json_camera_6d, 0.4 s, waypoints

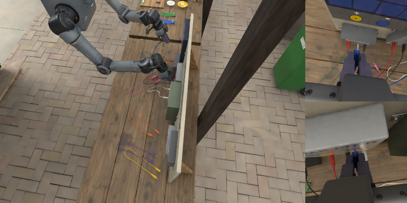R 130 -151 1269, 49 48 73, -16 87 -47, 11. L 104 -435 1299, 49 48 73, -16 87 -46, 11. Base. Camera 1242, 0 -48 -88
{"right": {"position": [0.130, -0.151, 1.269], "rotation": [0.858, -0.117, -0.500, -0.156, 0.868, -0.472], "gripper": 0.011}, "left": {"position": [0.104, -0.435, 1.299], "rotation": [0.855, -0.114, -0.505, -0.158, 0.872, -0.464], "gripper": 0.011}, "base": [0.000, 0.000, 0.000]}

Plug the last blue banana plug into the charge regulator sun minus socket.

{"right": {"position": [0.146, -0.151, 1.262], "rotation": [0.842, -0.130, -0.524, -0.156, 0.871, -0.466], "gripper": 0.000}, "left": {"position": [0.106, -0.435, 1.298], "rotation": [0.855, -0.115, -0.506, -0.158, 0.872, -0.464], "gripper": 0.000}, "base": [0.000, 0.000, 0.000]}
